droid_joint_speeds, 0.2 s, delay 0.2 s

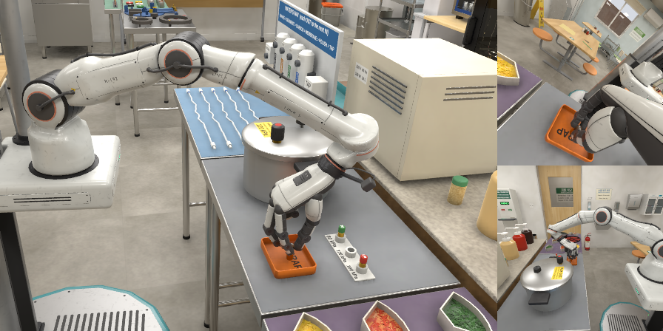R joints 21 62 53 -57 124 116, 606 -282 49, 1 0 -100, -100 -4 -1, 5, tips 21 52 177, 34 75 178, 8 81 177, -14 61 80, -31 59 72. Torso joints 521. Base. Camera 333 -1186 735, 15 87 -46, 99 -15 5

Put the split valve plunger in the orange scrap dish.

[0.00, 0.00, 0.00, 0.00, 0.00, 0.00, 0.92, 0.000, -0.011, 0.003, 0.000, 0.006, 0.001, 0.000, 0.007, 0.000, 0.000, 0.000, 0.000, 0.000, 0.000, 0.000, 0.000, 0.000, 0.000, 0.00]
